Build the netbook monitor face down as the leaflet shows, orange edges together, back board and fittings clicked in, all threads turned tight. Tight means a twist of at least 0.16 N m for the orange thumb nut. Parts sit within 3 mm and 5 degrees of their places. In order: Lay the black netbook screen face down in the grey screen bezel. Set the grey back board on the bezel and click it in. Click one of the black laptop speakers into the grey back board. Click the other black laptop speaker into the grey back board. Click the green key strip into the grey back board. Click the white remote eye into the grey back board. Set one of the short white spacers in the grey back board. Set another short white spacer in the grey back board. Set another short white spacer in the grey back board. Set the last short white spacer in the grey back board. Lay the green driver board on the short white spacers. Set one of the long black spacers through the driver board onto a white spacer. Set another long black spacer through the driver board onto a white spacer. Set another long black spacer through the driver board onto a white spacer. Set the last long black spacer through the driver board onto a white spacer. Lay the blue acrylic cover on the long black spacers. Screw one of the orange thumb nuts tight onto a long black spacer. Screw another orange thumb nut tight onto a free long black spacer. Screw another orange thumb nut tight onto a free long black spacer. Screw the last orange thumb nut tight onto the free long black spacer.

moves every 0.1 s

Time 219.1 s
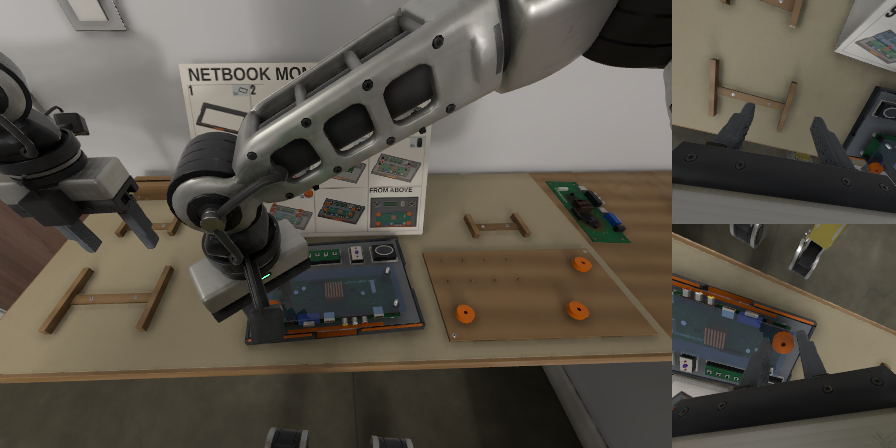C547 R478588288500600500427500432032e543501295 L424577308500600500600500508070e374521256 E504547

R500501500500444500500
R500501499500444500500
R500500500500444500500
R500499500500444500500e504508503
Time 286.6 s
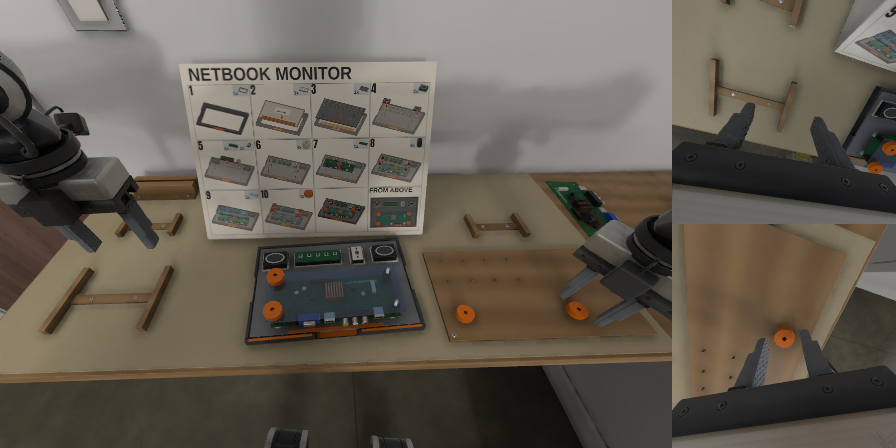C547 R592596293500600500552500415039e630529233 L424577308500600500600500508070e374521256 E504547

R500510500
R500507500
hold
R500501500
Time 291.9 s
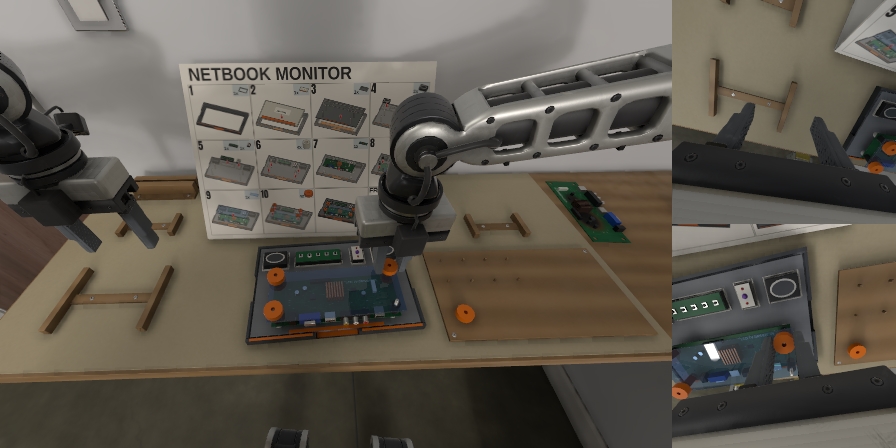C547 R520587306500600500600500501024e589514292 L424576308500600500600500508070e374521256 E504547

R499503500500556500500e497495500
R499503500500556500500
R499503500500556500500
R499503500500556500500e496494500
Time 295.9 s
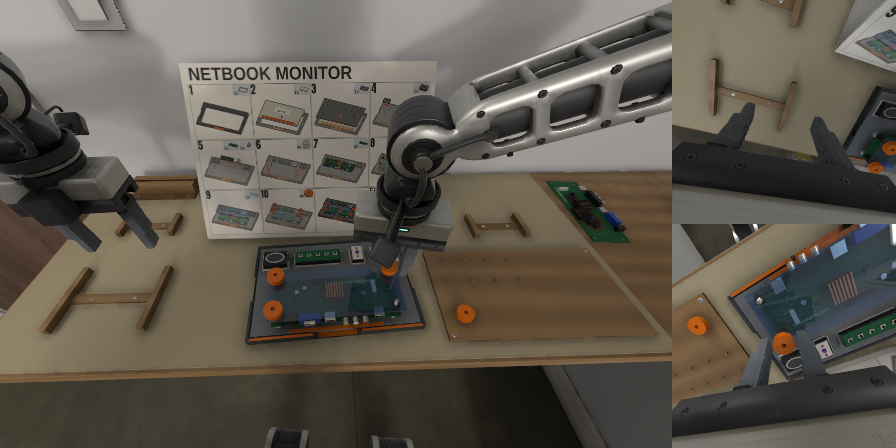C547 R520588306500600500400500508032e584503290 L424576308500600500600500508070e374521256 E504547

R500501500500444500500e505506501
R500500500500444500500
R500500500500444500500
R500500500500444500500
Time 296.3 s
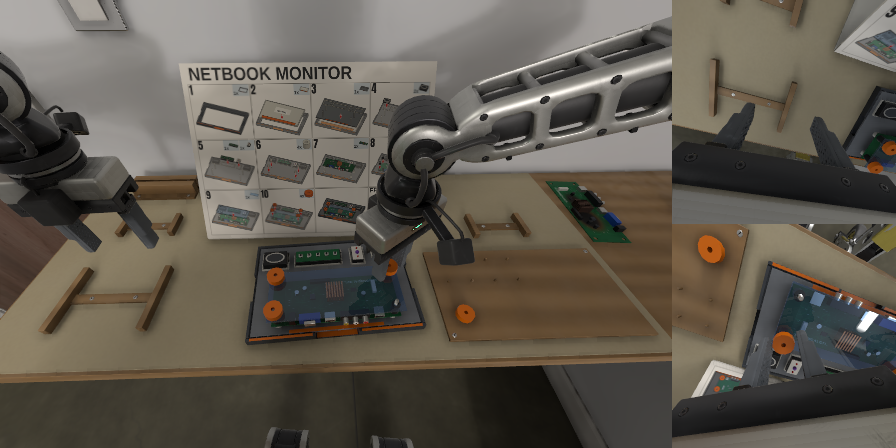C547 R520588306500600500427500431032e586506291 L424576308500600500600500508070e374521256 E504547

R500500500500444500500e503506501
R500500500500444500500
R500500500500444500500
R500501500500444500500e502506501
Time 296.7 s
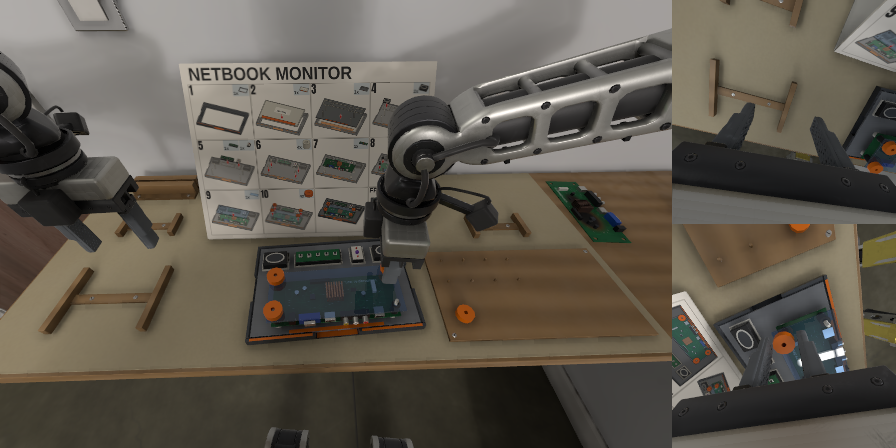C547 R520588306500600500502500400032e587510291 L424576308500600500600500508070e374521256 E504547

R500500500500444500500
R500500500500444500500
R500500500500444500500e503504500
R500500500500444500500
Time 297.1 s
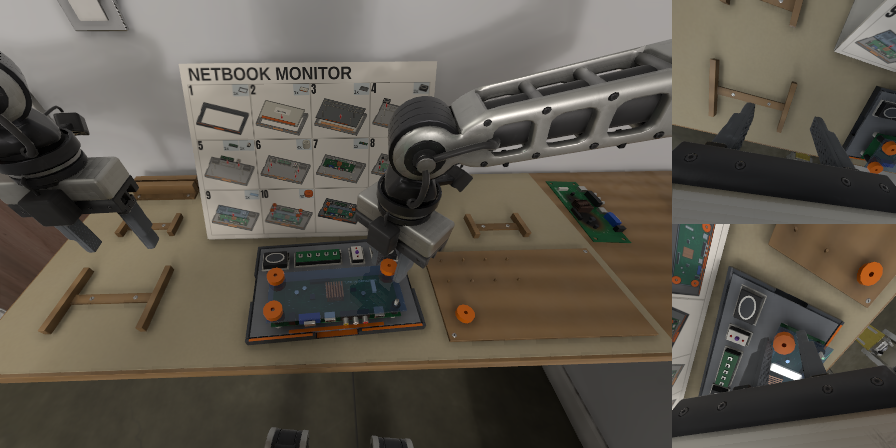C547 R520588306500600500576500435032e588512292 L424576308500600500600500508070e374521256 E504547

R500500500500444500500
R500500500500444500500
R500500500500444500500e502503500
R500500500500444500500
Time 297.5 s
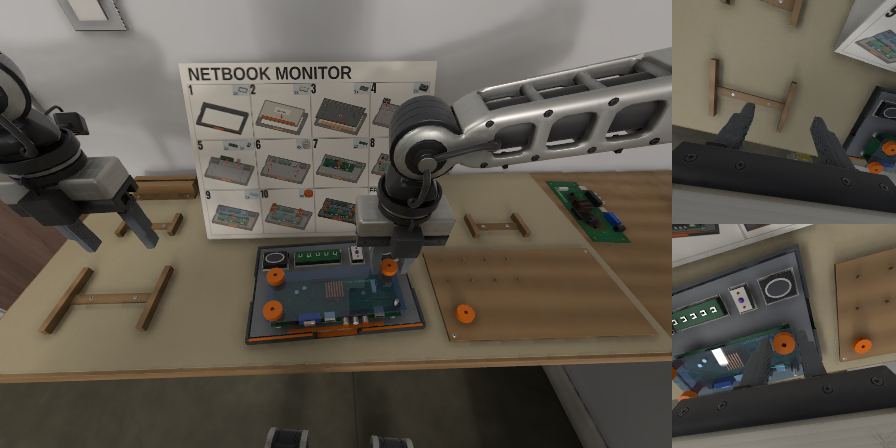C547 R520588306500600500599500512032e589514292 L424576308500600500600500508070e374521256 E504547

R500500500500445500500
R500500500500454500500
R500500500500465499468
R500500500500480499500
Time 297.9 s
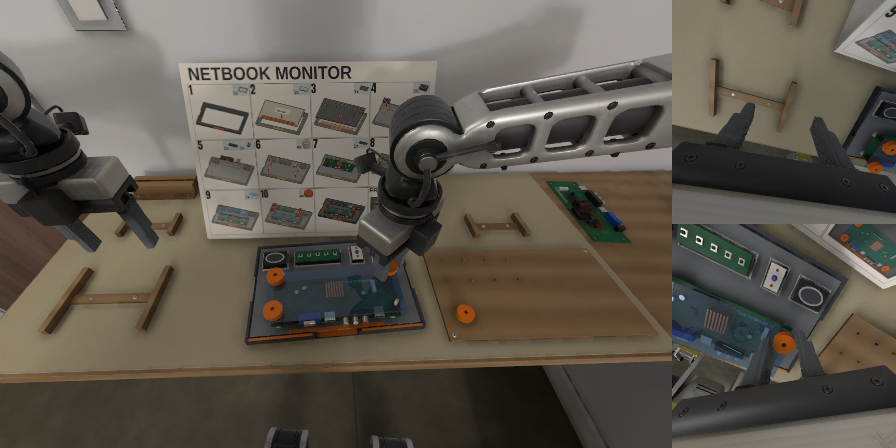C547 R520588306500600500569500572023e589516292 L424576308500600500600500508070e374521256 E504547

R500500500500493500500
hold
R500500500500502500500
R499500500500514500500e498495500
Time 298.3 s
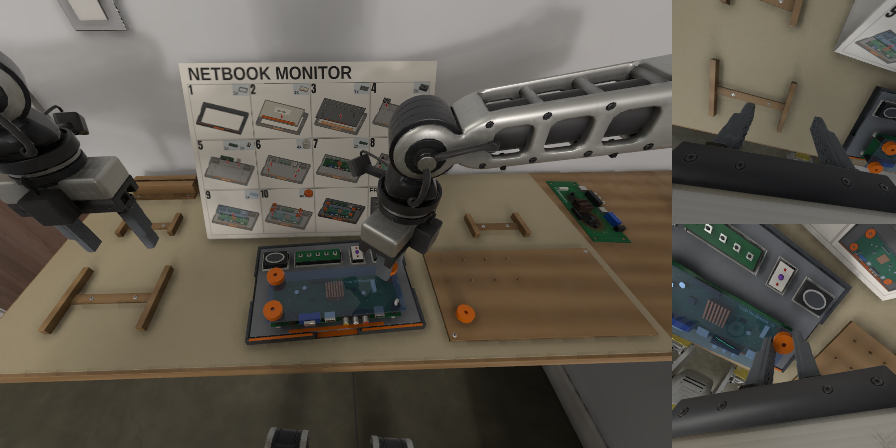C547 R520588306500600500565500576023e589516292 L424576308500600500600500508070e374521256 E504547

R499500500500528500500
R500500500500541500500
R500500500500550500500
R500500500500555500500e499493499
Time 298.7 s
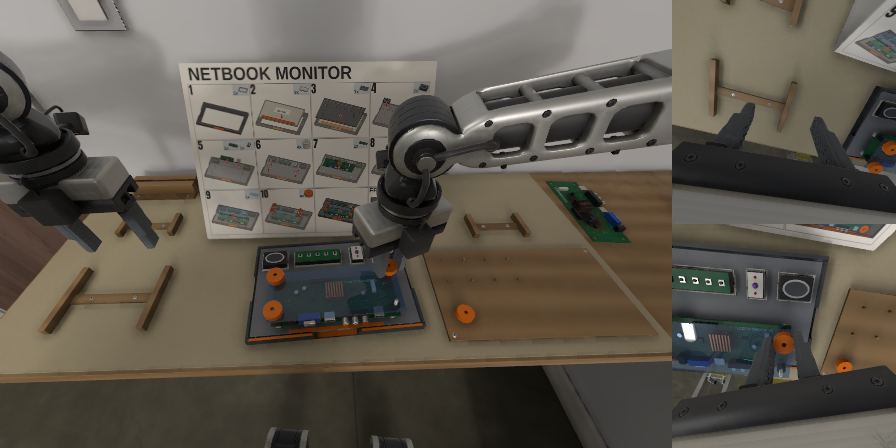C547 R520588306500600500596500529023e589515292 L424576308500600500600500508070e374521256 E504547

R500500500500556500500
R500500500500556500500
R500500500500556500500
R500500500500556500500e499494499
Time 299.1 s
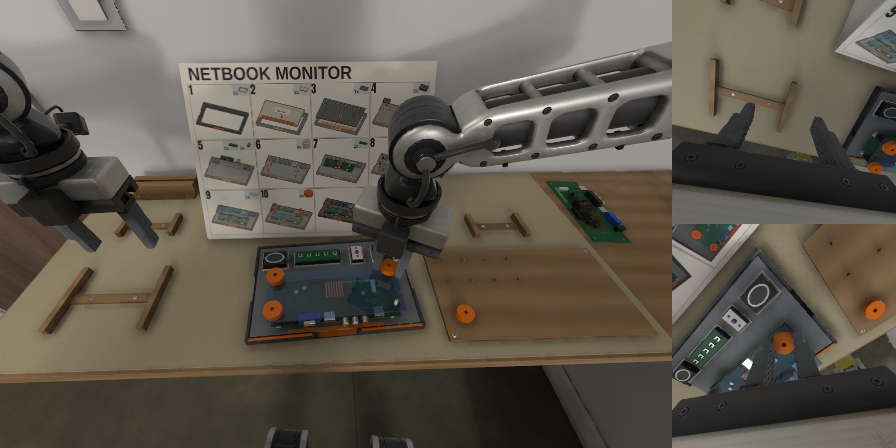C547 R520588306500600500586500449023e588513292 L424576308500600500600500508070e374521256 E504547

R500500500500556500500
R500500500500557500500
R500500500500557500500e497493499
R500500500500556500500
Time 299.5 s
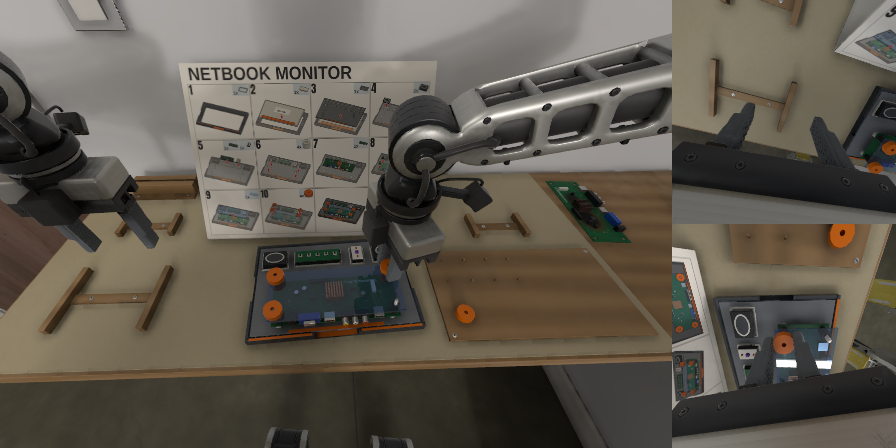C547 R520588306500600500519500402023e587510291 L424576308500600500600500508070e374521256 E504547

R500500500500556500500
R500500500500556500500
R500500500500556500500e496491499
R500500500500556500500
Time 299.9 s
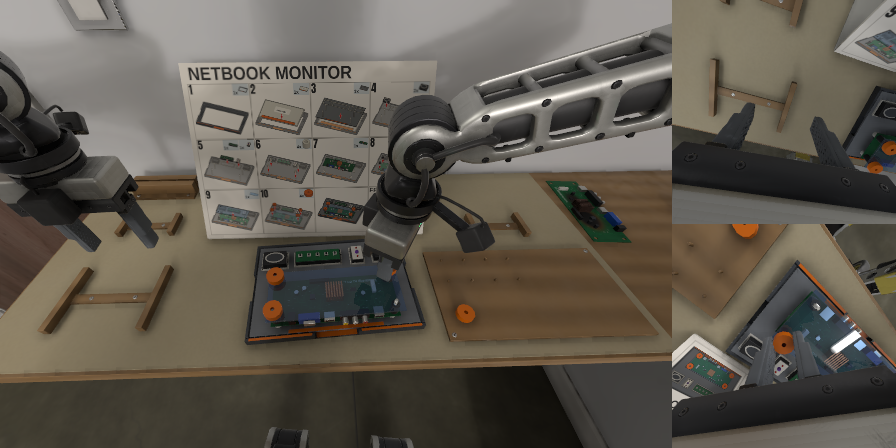C547 R520588306500600500440500420023e586507291 L424576308500600500600500508070e374521256 E504547

R500500500500556500500
R500500500500556500500
R500500500500556500500e495490498
R500500500500556500500
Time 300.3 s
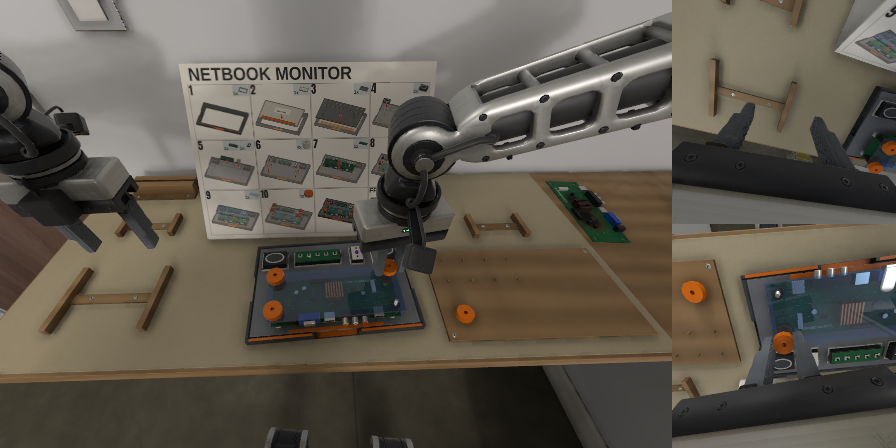C547 R520588306500600500400500491023e584504290 L424577308500600500600500508070e374521256 E504547

R500500500500556500500
R500500500500557500500
R500500500500556500500e493488497
R500500500500556500500
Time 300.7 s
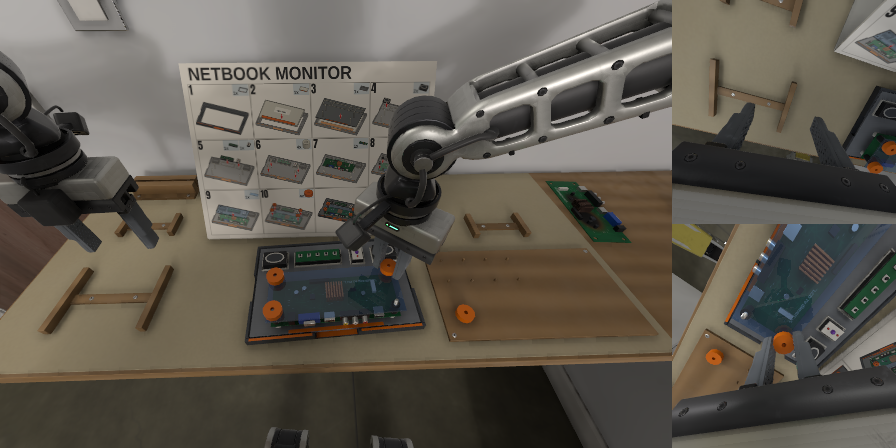C547 R520588306500600500426500568023e582499289 L424576308500600500600500508070e374521256 E504547

R500500500500555500500
R500500500500546500500
R500500500500535500500
R500500500500520500500
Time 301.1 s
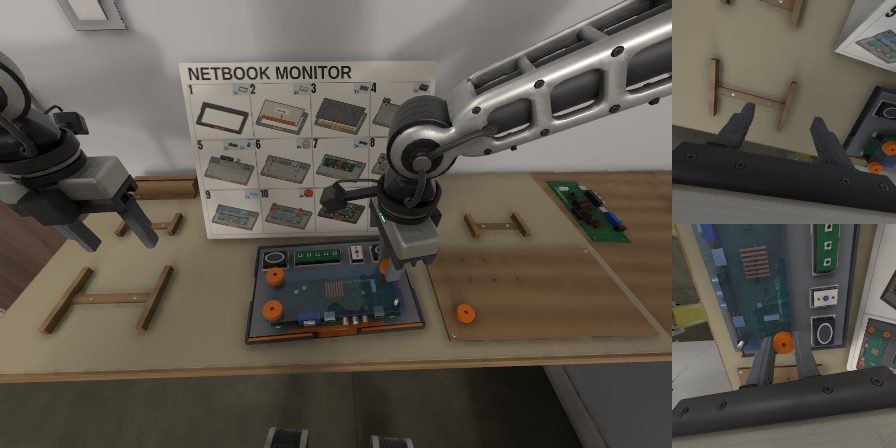C547 R520588306500600500486500599023e579495288 L424576308500600500600500508070e374521256 E504547

hold
R500500500500501500500
hold
R500500500500500500510
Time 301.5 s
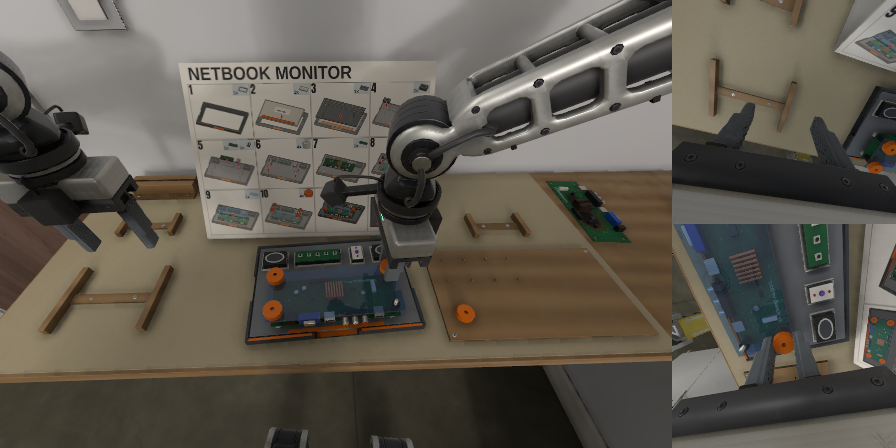C547 R520588306500600500492500600023e579495288 L424576308500600500600500508070e374521256 E504547

R500500500500500500509
hold
hold
R500500500500497500500
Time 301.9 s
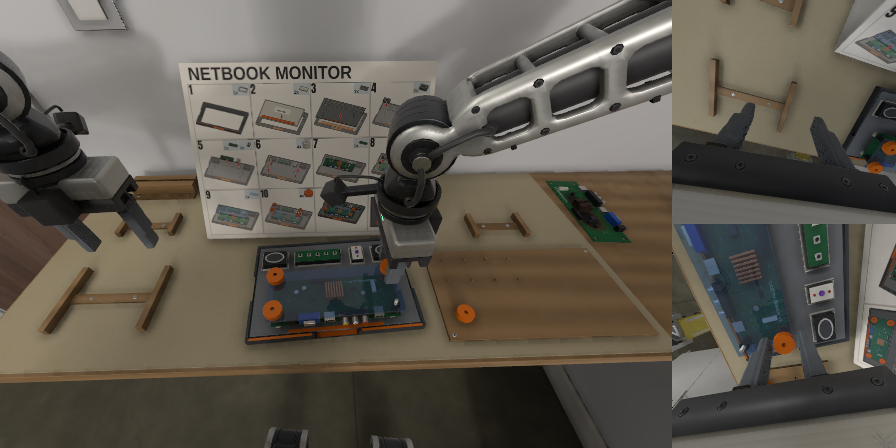C547 R520588306500600500492500600032e579495288 L424576308500600500600500508070e374521256 E504547

R500500500500486500500
R500500500500473500500
R500500500500460500500
R500500500500450500500
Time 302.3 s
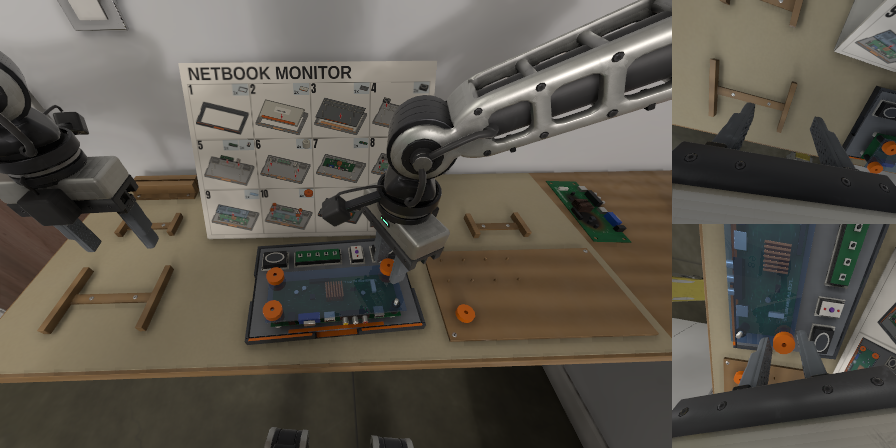C547 R520588306500600500448500585032e581498289 L424576308500600500600500508070e374521256 E504547

R500500500500445500500e506508502
R500500500500444500500
R500500500500444500500
R500500500500444500500
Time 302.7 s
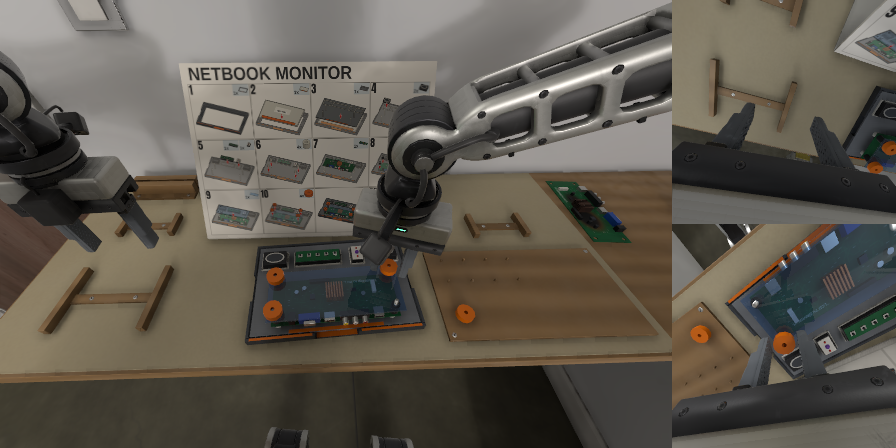C547 R520588306500600500402500519032e583502290 L424576308500600500600500508070e374521256 E504547

R500500500500443500500
R500500500500444500500e504506501
R500500500500444500500
R500500500500444500500
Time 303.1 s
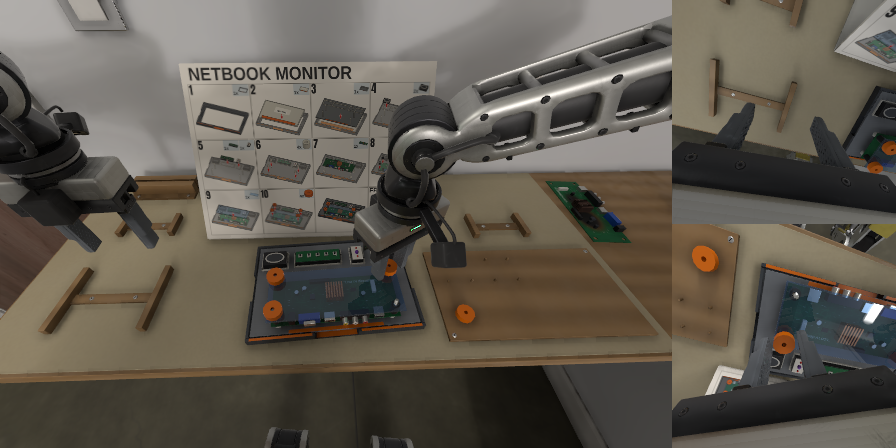C547 R520588306500600500421500439032e585506291 L424576308500600500600500508070e374521256 E504547

R500500500500444500500
R500500500500444500500e503506501
R500500500500444500500
R500501500500444500500
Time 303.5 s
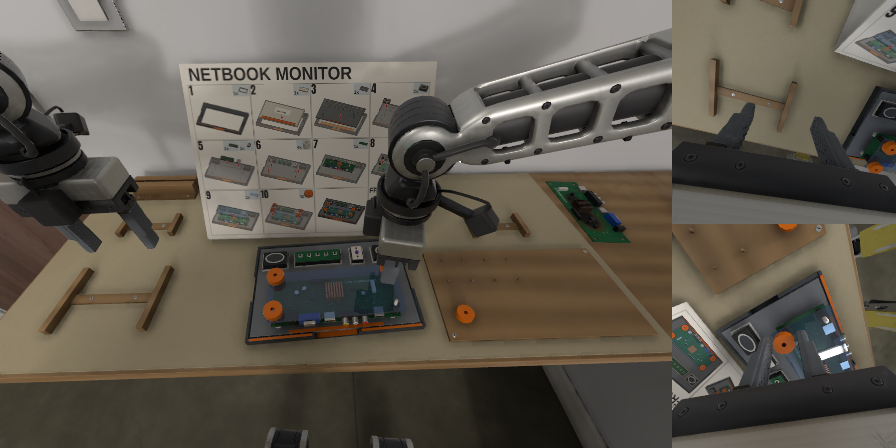C547 R520588306500600500492500400032e587509291 L424577308500600500600500508070e374521256 E504547

R500501500500444500500e502506501
R500500500500444500500
R500500500500444500500
R500500500500444500500
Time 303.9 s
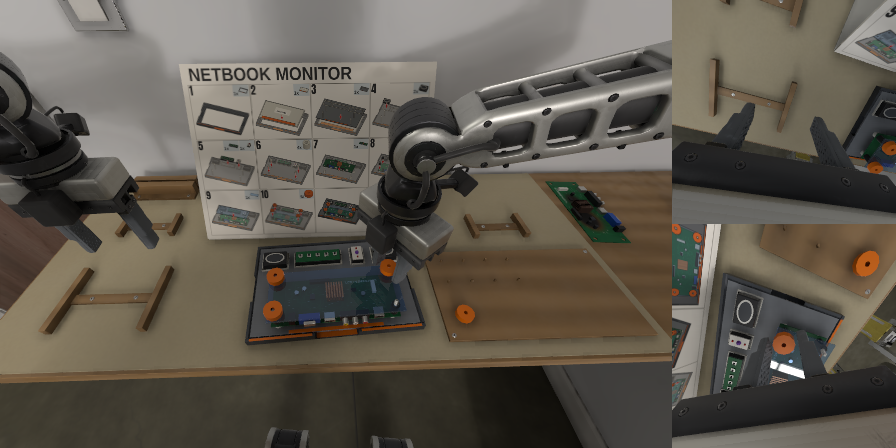C547 R520588306500600500568500427032e588512292 L424577308500600500600500508070e374521256 E504547

R500500500500444500500e501503500
R500500500500444500500
R500499500500444500500
R500500500500444500500
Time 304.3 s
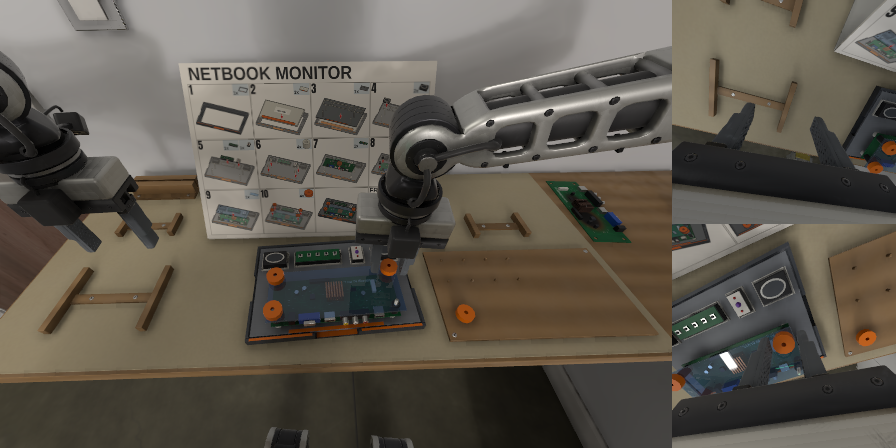C547 R520588306500600500600500502032e589514292 L424576308500600500600500508070e374521256 E504547

R500500500500444500500e499504501
R500500500500445500500
R500500500500453500500
R500501500500465499468
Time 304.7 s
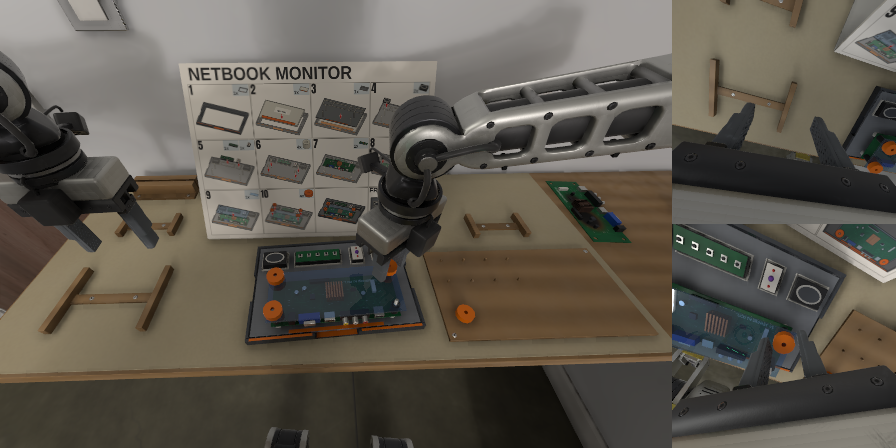C547 R520588306500600500573500569031e589516292 L424576308500600500600500508070e374521256 E504547

R500500500500481499500
R500500500500493500500
hold
R499500500500502500500
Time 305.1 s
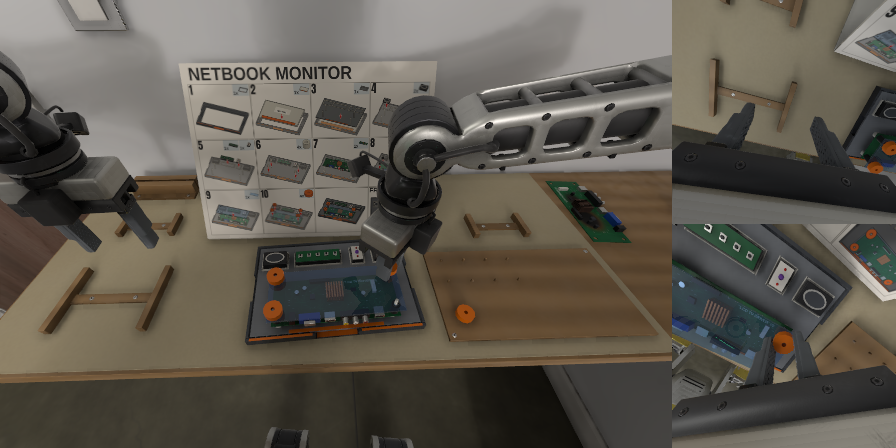C547 R520588306500600500565500576023e589517292 L424576308500600500600500508070e374521256 E504547

R499500500500514500500e499495500
R499500500500528500500
R500500500500541500500
R500500500500551500500
